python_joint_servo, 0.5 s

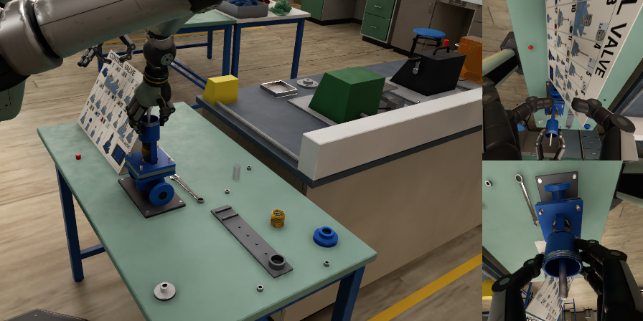R joints 114 24 -121 120 -43 8 6, 436 -5 233, 0 32 -95, -100 3 1, 52, tips 0 -36 144, 23 25 146, 0 34 146, -23 24 147. L joints 130 64 -128 116 -70 24 -38, 464 301 302, 0 -25 -97, 100 0 0, 24, tips 0 22 129, 23 -102 130, 0 -20 131, -23 -102 130. Torso joints 782. Base. Camera -8 -1040 778, 51 70 -50, 83 -56 7
right.servo_j([1.985, 0.426, -2.112, 2.086, -0.750, 0.142, 0.102])
right.gripper.move(0.052)
right.move_thumb(0.000, -0.036, 0.144)
right.move_index(0.023, 0.025, 0.146)
right.move_middle(0.000, 0.034, 0.146)
right.move_ring(-0.023, 0.024, 0.147)
left.servo_j([2.266, 1.109, -2.235, 2.021, -1.215, 0.416, -0.669])
left.gripper.move(0.024)
left.move_thumb(0.000, 0.022, 0.129)
left.move_index(0.023, -0.102, 0.130)
left.move_middle(0.000, -0.020, 0.131)
left.move_ring(-0.023, -0.102, 0.130)
torso.move(0.782)
base.move(0.000, 0.000, 0.000)

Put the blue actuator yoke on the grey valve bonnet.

right.servo_j([1.982, 0.424, -2.112, 2.084, -0.750, 0.141, 0.103])
right.gripper.move(0.091)
right.move_thumb(0.000, -0.062, 0.149)
right.move_index(0.023, 0.084, 0.141)
right.move_middle(0.000, 0.062, 0.149)
right.move_ring(-0.023, 0.086, 0.139)
left.move_index(0.023, -0.104, 0.129)
left.move_middle(0.000, -0.020, 0.130)
left.move_ring(-0.023, -0.104, 0.129)
